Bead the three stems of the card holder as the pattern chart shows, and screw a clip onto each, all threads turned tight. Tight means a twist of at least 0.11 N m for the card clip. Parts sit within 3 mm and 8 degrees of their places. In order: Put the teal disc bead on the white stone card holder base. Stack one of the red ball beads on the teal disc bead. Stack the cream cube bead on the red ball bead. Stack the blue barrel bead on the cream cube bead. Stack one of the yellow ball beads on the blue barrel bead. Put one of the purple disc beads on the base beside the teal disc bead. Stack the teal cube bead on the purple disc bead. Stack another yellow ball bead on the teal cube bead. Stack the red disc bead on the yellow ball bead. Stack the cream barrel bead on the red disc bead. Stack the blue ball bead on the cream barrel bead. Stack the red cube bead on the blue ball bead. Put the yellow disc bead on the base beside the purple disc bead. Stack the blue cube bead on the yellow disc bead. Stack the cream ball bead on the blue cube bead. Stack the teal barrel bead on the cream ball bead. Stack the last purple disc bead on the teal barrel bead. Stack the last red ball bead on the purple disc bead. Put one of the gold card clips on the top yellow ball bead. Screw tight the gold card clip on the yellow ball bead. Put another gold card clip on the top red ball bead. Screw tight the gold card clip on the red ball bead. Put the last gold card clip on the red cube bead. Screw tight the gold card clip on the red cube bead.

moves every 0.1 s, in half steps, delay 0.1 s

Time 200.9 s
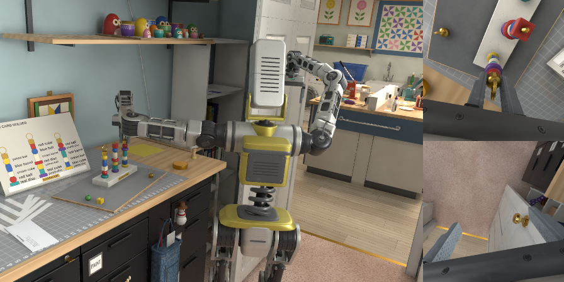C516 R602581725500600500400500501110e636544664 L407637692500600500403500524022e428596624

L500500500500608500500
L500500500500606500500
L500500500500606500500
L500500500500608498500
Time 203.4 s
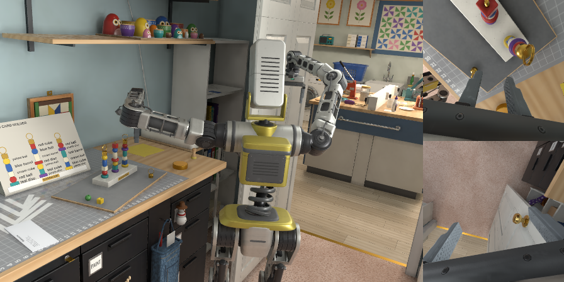C516 R602581725500600500400500501110e636544664 L423635685499600500472500596037e430583613

L570598471500444498500
L560584475500452498500
L547564482500464500500
L528536489500480500500
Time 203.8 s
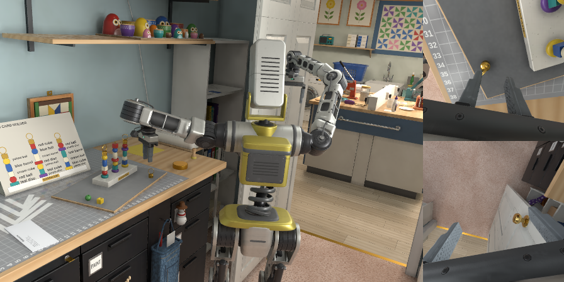C516 R602581725500600500400500501110e636544664 L437655679500600500438500578037e432579610

hold
L500500498500498498500
hold
hold
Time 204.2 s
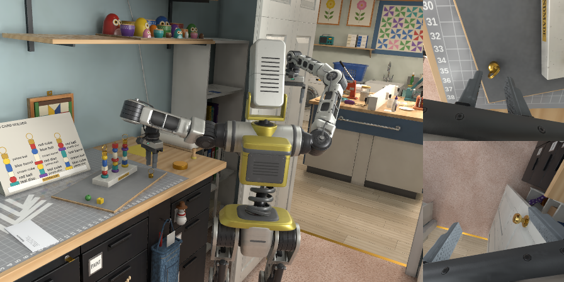C516 R602581725500600500400500501110e636544664 L441659678500600500431500572037e432579611

L500530500
L500558500
L500564500
L498552500500500502500
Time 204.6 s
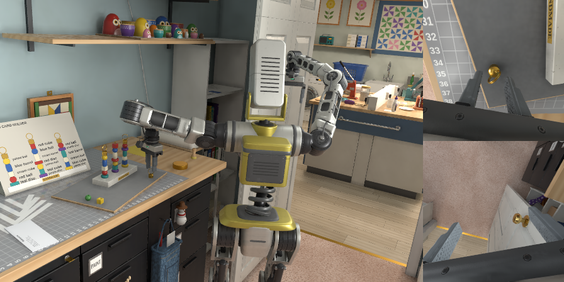C516 R603581725500600500400500501110e636544664 L441665678501600500430500572037e431581612

L500530500
hold
L500500500
L500500500500500500463
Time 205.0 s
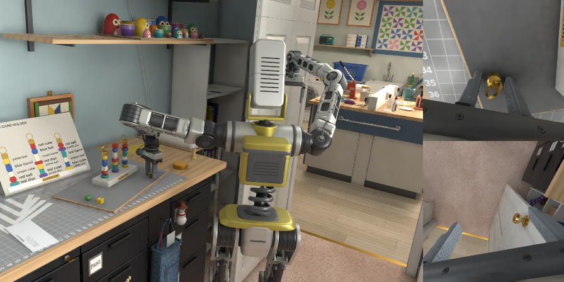C516 R602581725500600500400500501110e636544664 L441672678500600500430500572037e430584615

hold
L500500500
hold
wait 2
L498468500500478500500
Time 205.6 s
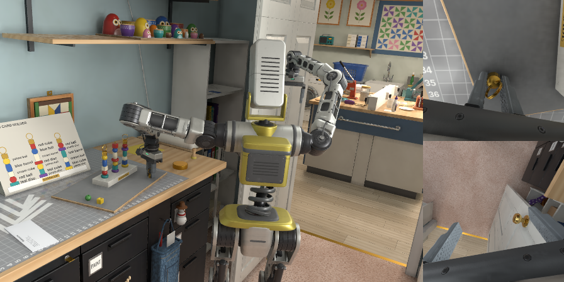C516 R602581725500600500400500501110e636544664 L441672678500600500430500572022e430584615

L494438499500452500500
L484426498500424500500
L476434495500404500500
L467446494500394500500
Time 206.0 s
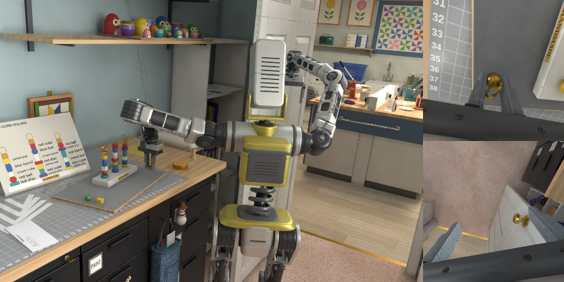C516 R603581725500600500400500501110e636544664 L439661677500600500407500538022e432580611

L463456491500392500500
L461460491500392500500
L461460491500394500500
L461460493500394500500
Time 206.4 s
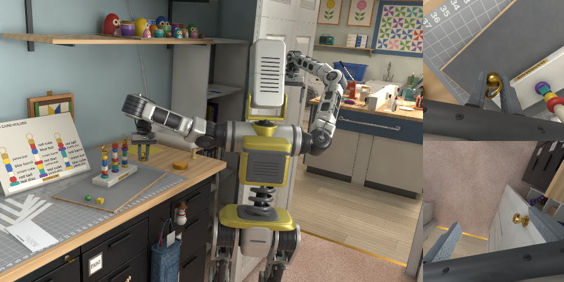C516 R602581725500600500400500501110e636544664 L432652676500600500405500470022e434574608

L461460493500394500500
L461462493500394500500e514468500
L463462493500392500500
L461460493500392500500
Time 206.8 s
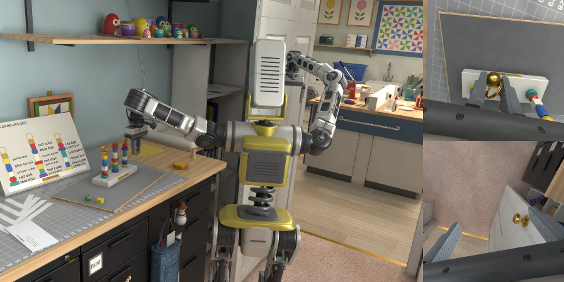C516 R602580725500600500400500501110e636544664 L422642674500600500463500407022e437568607

L461460491500394500500
L461462491500394502500
L461462491500392502500
L461460493500392500500e518468516
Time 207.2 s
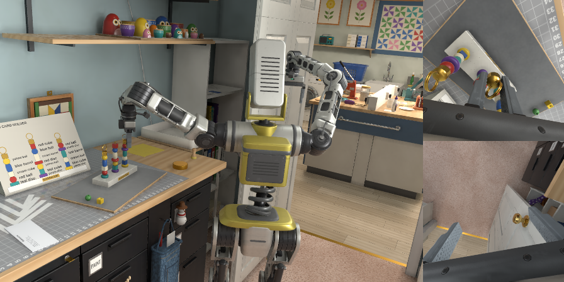C516 R602581725500600500400500501110e636544664 L414634673500600500539500408022e440562607

L461462493500394500500e520468521
L459470493500394502500e515472522
L457480490500396502500e511480524
L461490491500412500500e505488523
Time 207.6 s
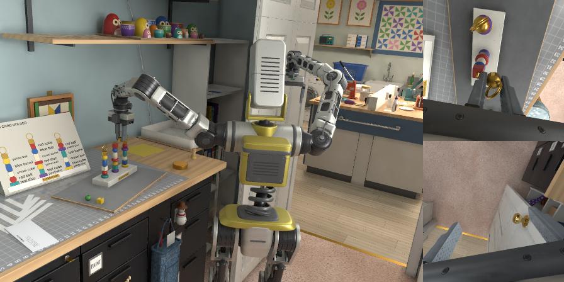C516 R602580725500600500400500501110e636544664 L406627671500600500593500463022e443556611

L469498494500432500500e502494518
L480502495500462500500e501498510
hold
L500500500
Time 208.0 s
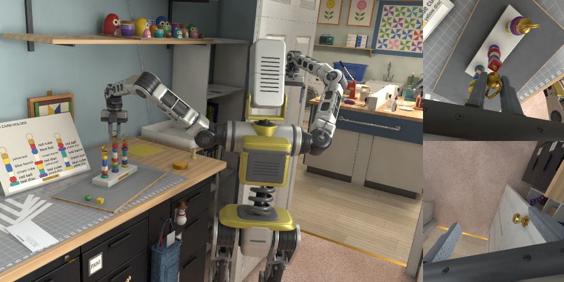C516 R602581725500600500400500501110e636544664 L400627670500600500600500504022e444554615

L500498500500500502500
hold
L500500500500500500500
L502500502500496500500
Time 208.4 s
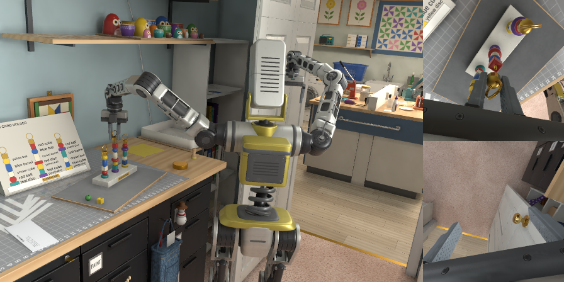C516 R602581725500600500400500501110e636544664 L400627670500600500600500504022e444554615

L501502508500474500500
L500504514500452500500
L498508516500448500500
L498512514500458500500
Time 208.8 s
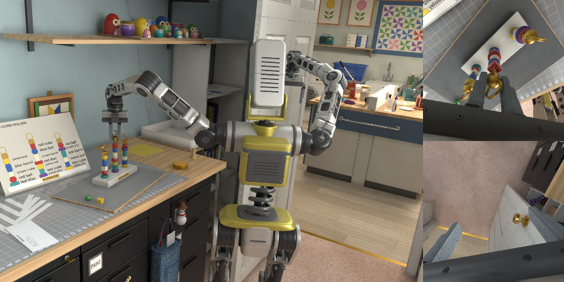C516 R602581725500600500400500501110e636544664 L400627672500600499596500527022e444554618

L499518508502478500500
L500518502
L500512500
L500504500500500500500
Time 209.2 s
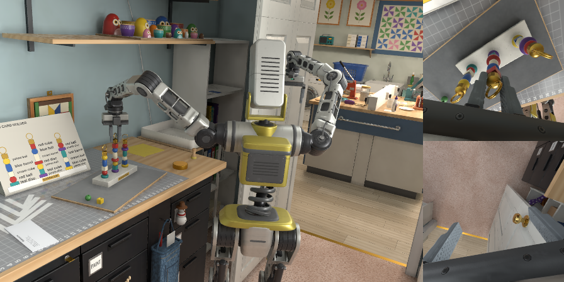C516 R602581725500600500400500501110e636544664 L400630673500600500592500540022e444554620

hold
hold
L500502500500546500500
L500502500500592500500e486520484
L500502500500612500500
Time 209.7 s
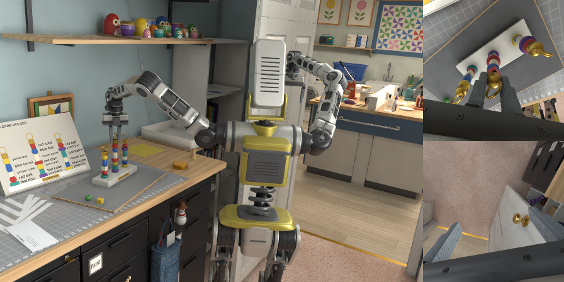C516 R603581725500600500400500501110e636544664 L400631673500600500593500537022e443555619

L500502500500614500500
L500502502500614500500
L500502502500614500500e484526486
L500502502500614500500
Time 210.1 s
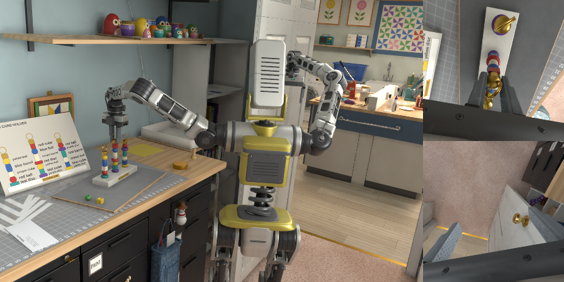C516 R602581725500600500400500501110e636545664 L400631673500600500591500459022e440561615

L500502500500614500500
L500502500500614500500
L500502502500614500500
L500502502500614500500e491522495
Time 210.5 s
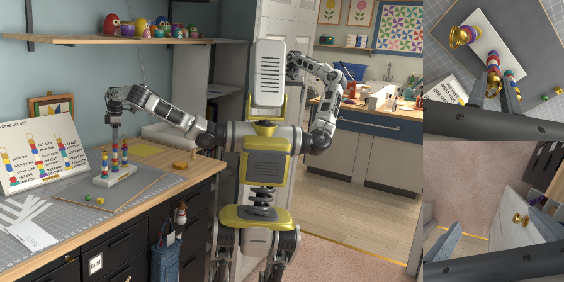C516 R602581725500600500400500501110e636544664 L400631673500600500520500402022e437567612

L500502502500614500500
L500502502500614500500
L500502502500614500500
L500502502500614500500
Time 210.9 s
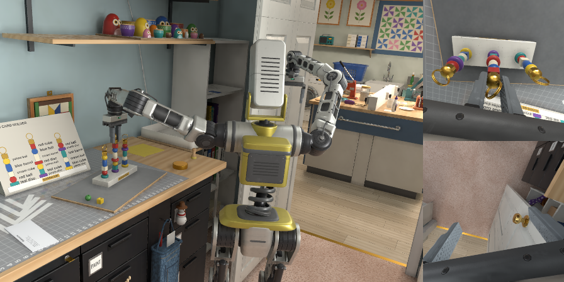C516 R603581725500600500400500501110e636545664 L400631673500600500450500413022e435571610

L500502502500614500500e494514497
L500502502500614500500
L500502502500614500500
L500502502500614500500
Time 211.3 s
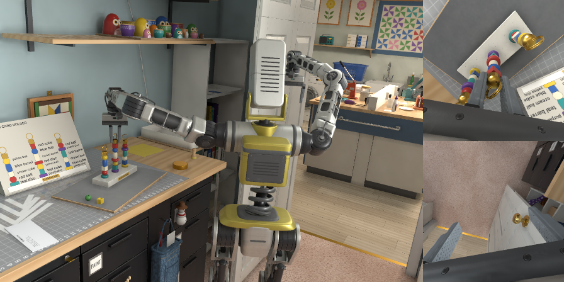C516 R602580725500600500400500501110e636544664 L400631673500600500401500489022e433575609

L500502502500614500500
L500502502500614500500
L500502502500614500500
L500502502500614500500
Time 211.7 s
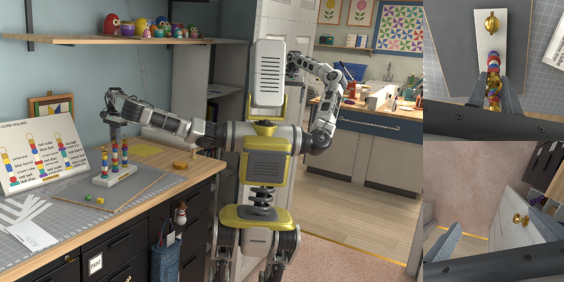C516 R602581725500600500400500501110e636544664 L400631673500600500425500566022e432579609

L500502502500614500500
L500502502500614500500
L500502502500614500500
L500502502500614500500
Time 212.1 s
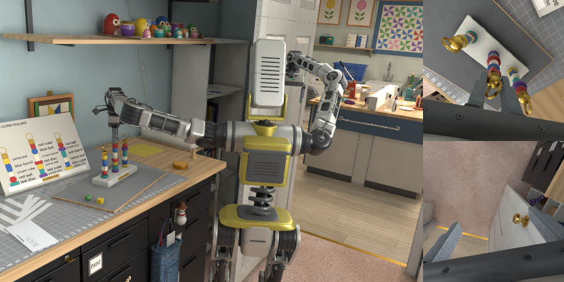C516 R603580725500600500400500501110e636544664 L400631673500600500499500600022e432581608

L500502502500606500513
L500502502500568500500
hold
L500500498
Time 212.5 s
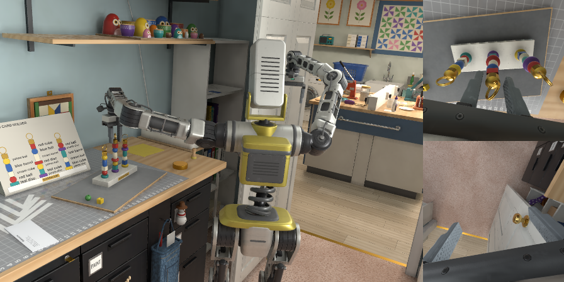C516 R602581725500600500400500501110e636544664 L400631673500600500564500577035e431583609

L500500498500492500500
L500500500500454500500
L500500500500410500500e504486501
L500500500500390500500
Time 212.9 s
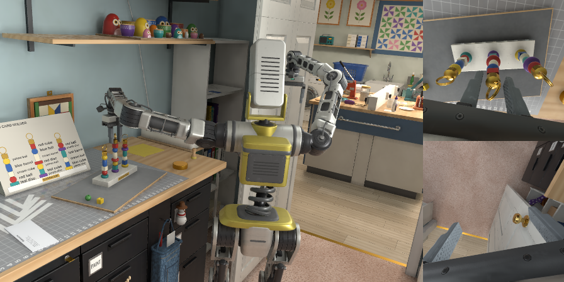C516 R602581725500600500400500501110e636544664 L400631673500600500554500584035e431583608

L500500500500386500500
L500498500500386500500
L500498500500386500500
L500500500500386500500
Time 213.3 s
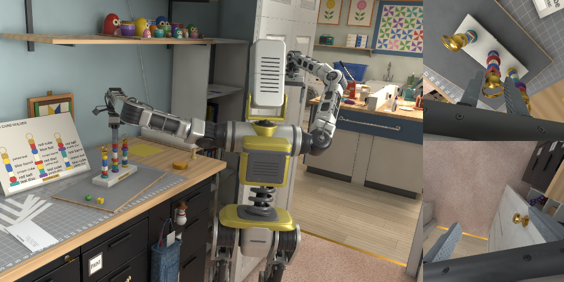C516 R602581725500600500400500501110e636544664 L400631673500600500476500597035e432580609

L500502500500386500500
L500502500500386500500
L500500500500386500500e506482503
L500498500500386500500
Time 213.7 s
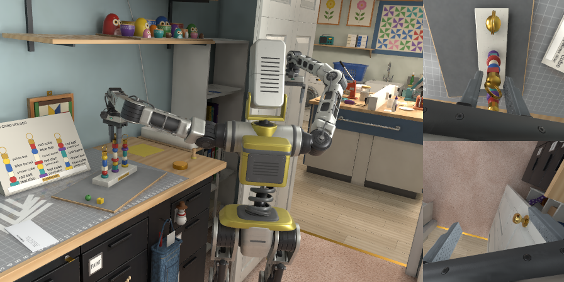C516 R602581725500600500400500501110e636544664 L400631673500600500412500547035e432578609

L500498500500386500500
L500500500500386500500
L500500500500386500500
L500500500500386500500e507478505
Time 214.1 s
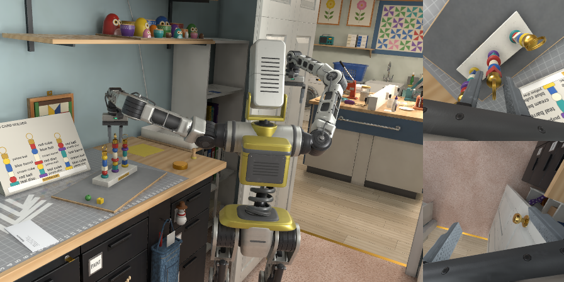C516 R602581725500600500400500501110e636545664 L400631673500600500406500466035e434575610

L500500500500386500500
L500500500500386500500
L500500500502386500500
L500500500500386500500e511476507
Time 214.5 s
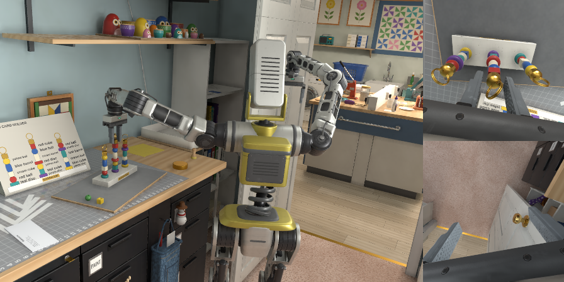C516 R602581725500600500400500501110e636544664 L400631673500600500462500408035e435570611

L500500500500386500500
L500500500500386500500
L500500500500386500500
L500500500500386500500e514470514
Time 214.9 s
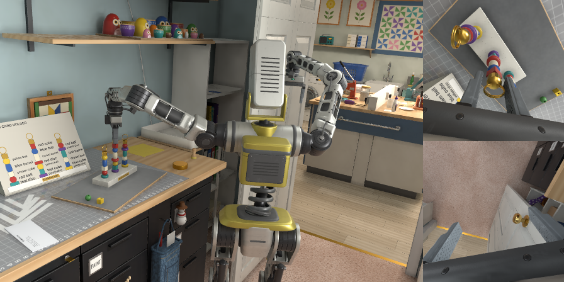C516 R603581725500600500400500501110e636545664 L400631673500600500543500410035e437566612

L500500500500386500500
L500500500500386500500
L500500500500386500500e518472518
L500498500500386500500
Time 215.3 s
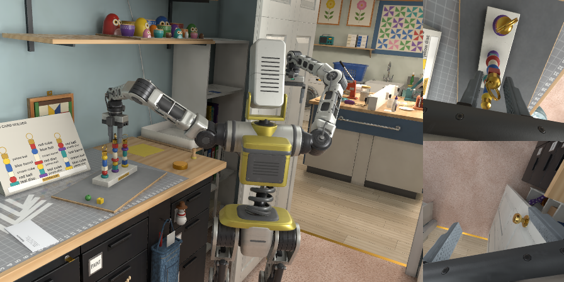C516 R603581725500600500400500501110e636544664 L400631673500600500596500471035e440560616

L500500500500394500500
L498500500500432502500
hold
L500500500500496500500
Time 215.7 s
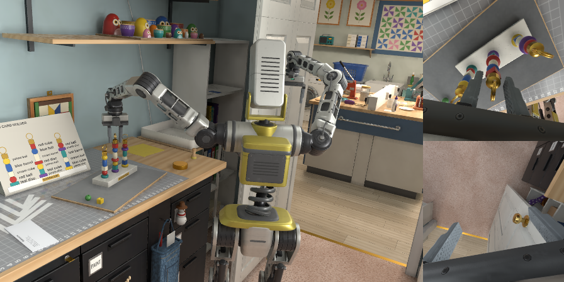C516 R603581725500600500400500501110e636544664 L400631673500600500592500540035e443555620

L502500500500500500483
hold
L500500500
hold
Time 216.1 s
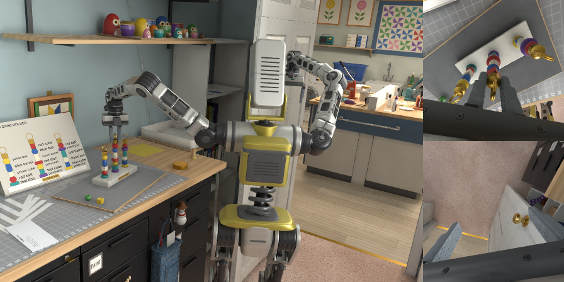C516 R602581725500600500400500501110e636544664 L400631673500600500591500542023e443555620

L500500500500502500495
hold
hold
L500500500500546500500
L500500500500592500500e486520482
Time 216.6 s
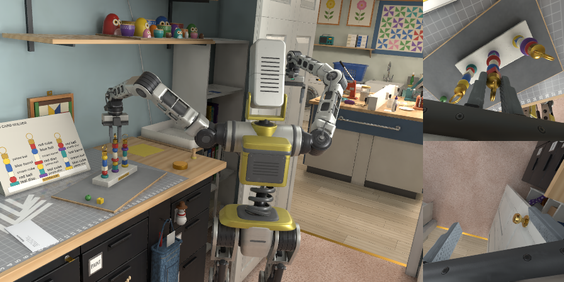C516 R602581725500600500400500501110e636544664 L400631673500600500592500538022e443555620

L500500500500612498500
L500500500500614498500
L500500500500614500500e484526482
L500500500500614500500
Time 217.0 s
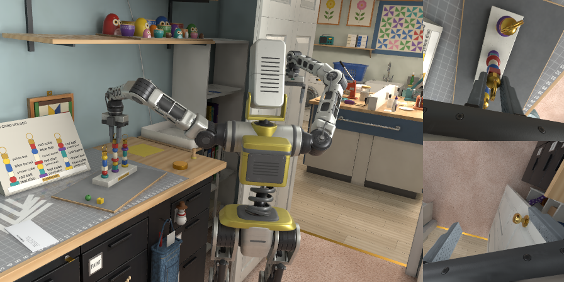C516 R603581725500600500400500501110e636544664 L400631673500600500595500469023e440560615

L500500500500614500500
L500500500500614498500
L500500500500614498500e489524491
L500500500500614500500
